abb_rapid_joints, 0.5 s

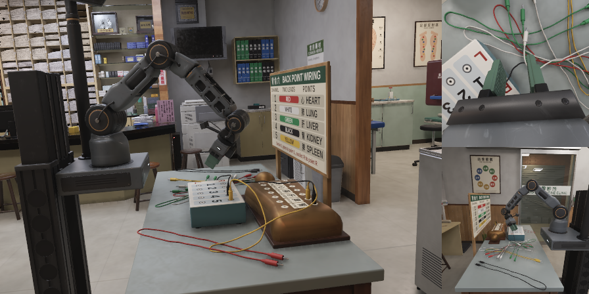R joints 17 42 98 15 76 0, 432 -65 135, -46 41 -79, 48 86 17, 36. Torso joints 546. Base. Camera 323 -1284 390, 11 98 -16, 99 -12 -6
MoveAbsJ [17.2,42.1,98.0,15.3,75.9,0.0], vmax, fine, tool0;
g_MoveTo 35.5;
Set_torso [546.1];
Set_base [0.0,0.0,0.0];

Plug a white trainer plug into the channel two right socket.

MoveAbsJ [7.9,58.6,92.0,15.2,85.2,8.1], vmax, fine, tool0;
Set_base [0.1,0.0,0.0];
